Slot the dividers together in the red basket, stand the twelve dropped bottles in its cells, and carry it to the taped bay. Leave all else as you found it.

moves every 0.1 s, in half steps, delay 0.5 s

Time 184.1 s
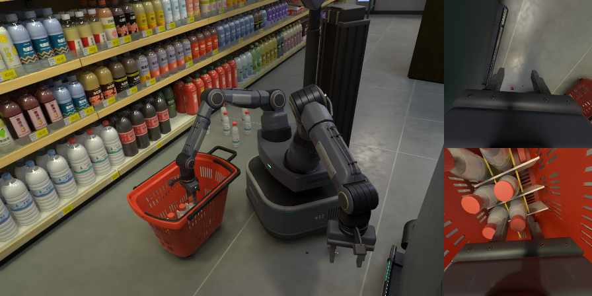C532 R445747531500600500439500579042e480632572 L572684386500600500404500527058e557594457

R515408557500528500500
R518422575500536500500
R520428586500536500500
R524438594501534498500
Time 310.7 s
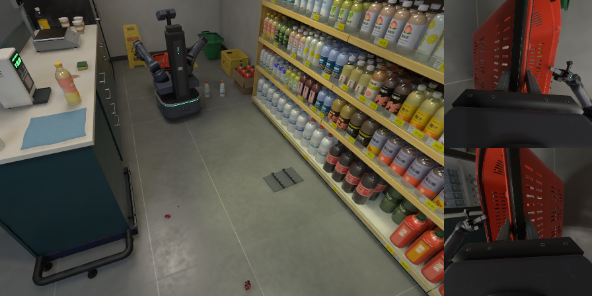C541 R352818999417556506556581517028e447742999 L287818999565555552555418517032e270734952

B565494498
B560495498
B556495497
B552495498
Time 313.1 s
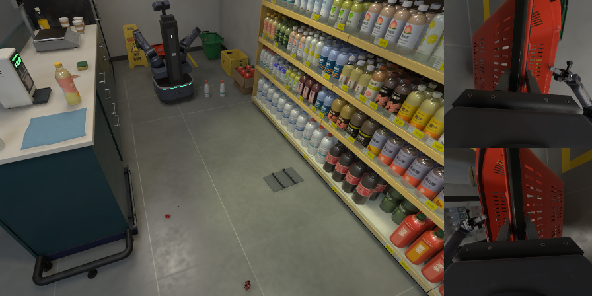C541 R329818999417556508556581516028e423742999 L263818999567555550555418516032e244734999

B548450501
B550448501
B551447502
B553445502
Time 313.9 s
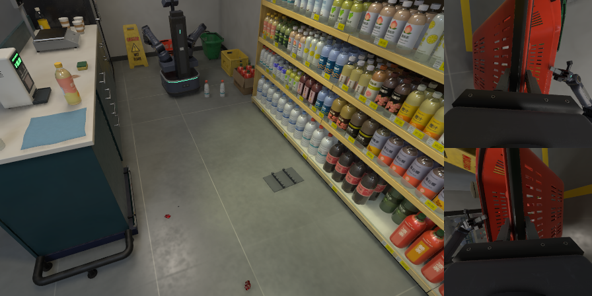C541 R346818999417556507556581516028e440742999 L280818999566555551555418517032e262734999

B549449501
B547451501
B545452501
B543455502
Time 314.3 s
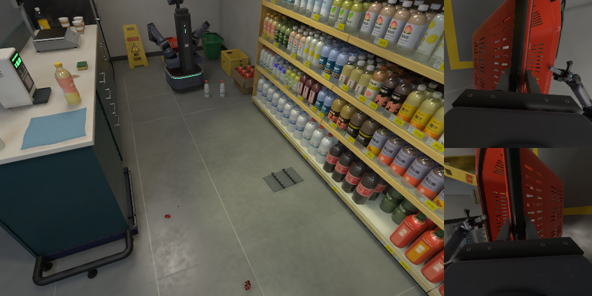C541 R357818999417556507556581516028e451742999 L291818999566555551555418517032e273734999

B539459501
B536462501
B531468501
B527472501
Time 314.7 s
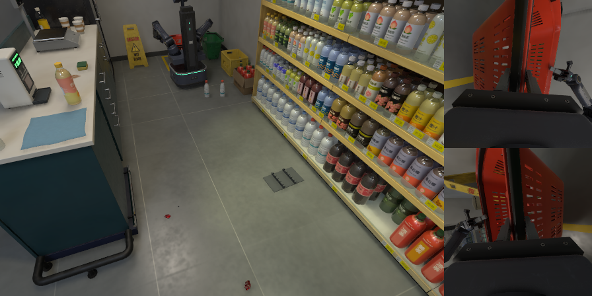C541 R367818999417556507556581517028e461742999 L301818999566555551555418517032e283734999

B523476501
B518481500
B513486500
B508492500
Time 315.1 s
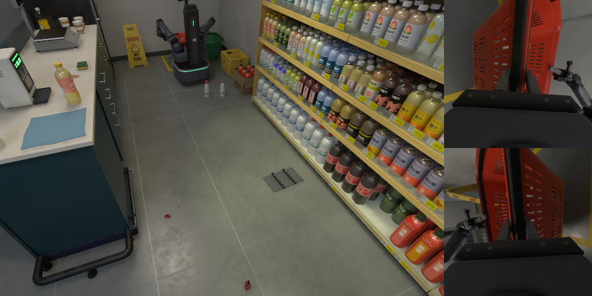C541 R375818999417555507556581517028e469742999 L309818999566555552555418517032e292734999

hold
hold
hold
hold
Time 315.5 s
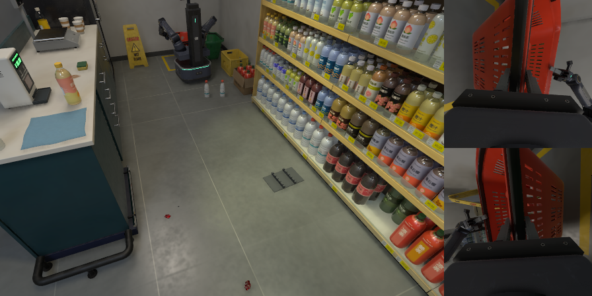C541 R379818999417555506556581517028e474742999 L314818999566555552555418517032e296734999

R498488500500500500500 L492490498500500500500
R468502508500498500500 L464504502500498500500
R436518521500496500500 L432518511500496500500
R420520527 L416514519
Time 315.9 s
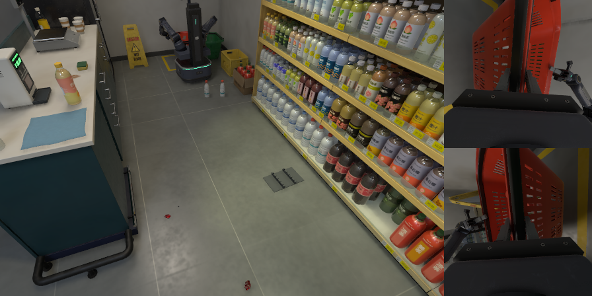C541 R380818999417556506556581517028e475742999 L314818999566555552555418517032e297734999

R426522525504498504500 L422516519506496502500
R440522520 L438520513
R446522516500498504500 L450524510502494498500
R460522512 L464522508
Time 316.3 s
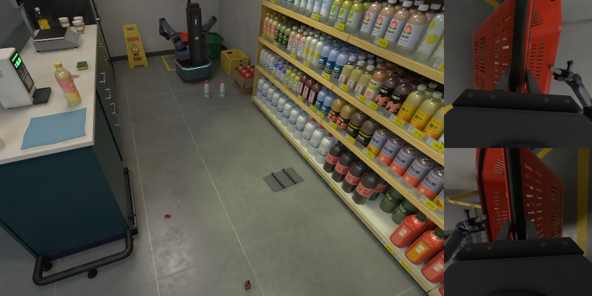C541 R378820999418557505557581517028e473743999 L313821999566555551554418518033e296737999

R470520508498500504500 L472520508
R484512504 L486512506
R492514500498500504540 L500514504500498500537
R496516496498500502540 L504514502
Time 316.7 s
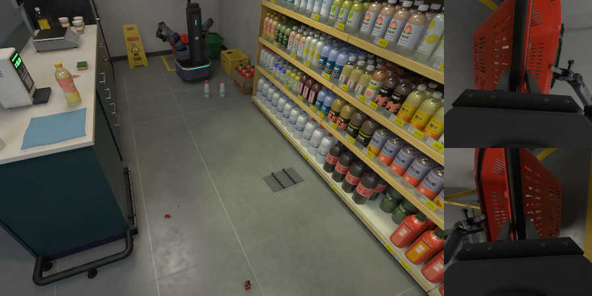C541 R364828999418557503556580519028e460753999 L298828999564556553555419518033e291750999

R496516492498500502540 L504516498
R496514490498500502540
R496514492498500500540
R504504498
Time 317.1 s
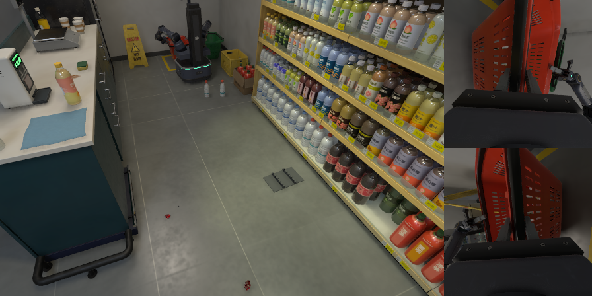C541 R356835999418557503556581520028e453760999 L291836999564555554554418520033e290761999

hold
hold
hold
hold
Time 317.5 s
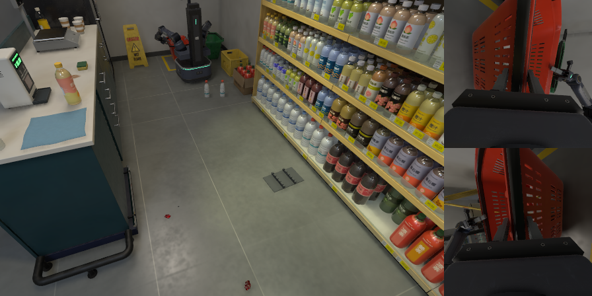C541 R355837999417556502555581519045e453762999 L291838999563555554554418520048e290763999

hold
hold
R502496498
L502496500
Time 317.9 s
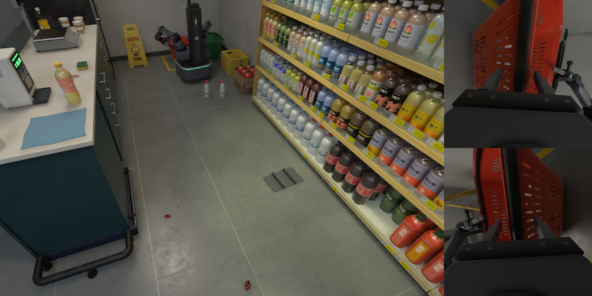C541 R355838999417556502555581519070e453762999 L291838999563555554554418520070e290763999

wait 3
R522482498 L484482484
R546466498 L464466468
R570446497 L446446452
R576434497 L442434448
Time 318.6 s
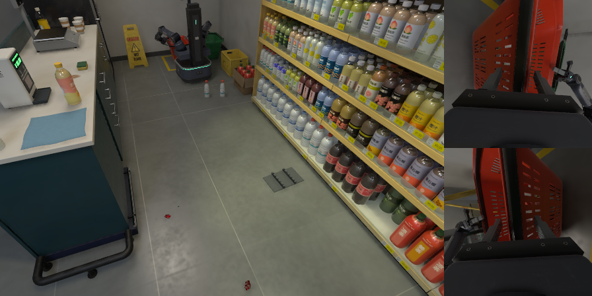C541 R356838999417556502555581519070e453762999 L291838999563555554554418520070e290762999

R566414497 L450414456
R544400498 L466402470e500440476
R528392498 L480392480
R520394498 L488394486
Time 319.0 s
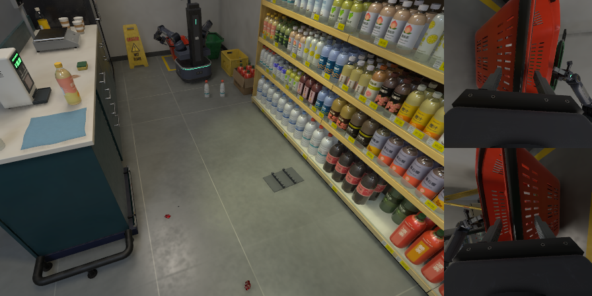C541 R360835999417556502555581519070e457759999 L288835999563555554554418520070e288760999

R512410498 L492410490
R508430498 L494432494
R504464500 L496464496
R502486500 L498486498
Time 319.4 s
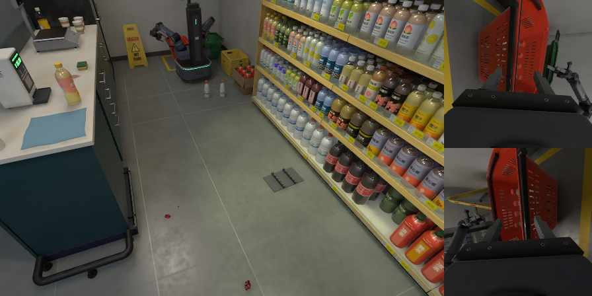C541 R374816999417556502555581519070e466746999 L277816999563555555554418520070e285748999

hold
hold
hold
hold
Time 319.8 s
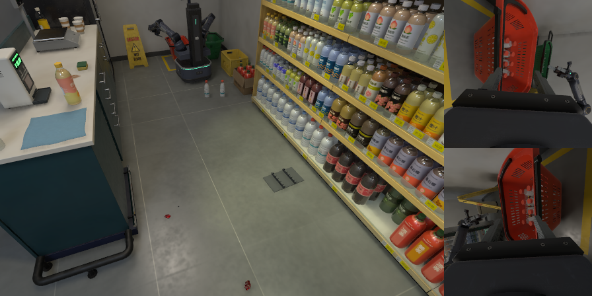C541 R377799999417556502555581519070e467734999 L275800999563555554554418520070e287738999

hold
hold
hold
hold
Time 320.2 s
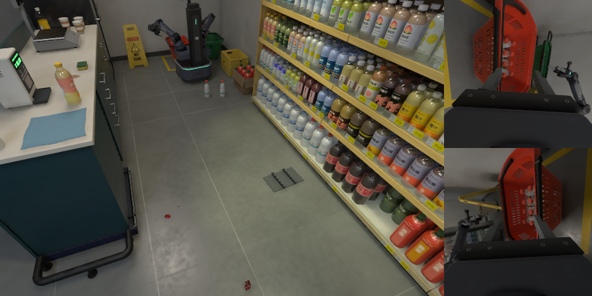C541 R377799999417556502555581519070e467733999 L275799999563555554554418520070e287737999

hold
hold
hold
hold
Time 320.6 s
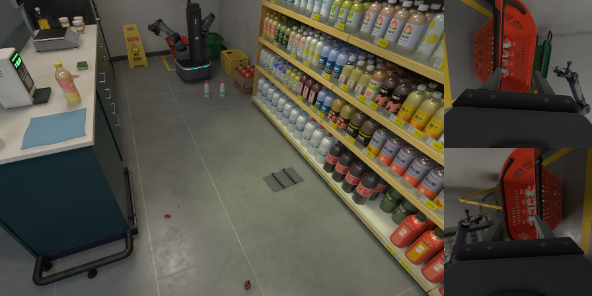C541 R377799999417556502555581519070e467733999 L275799999563555554554418520070e287738999

done
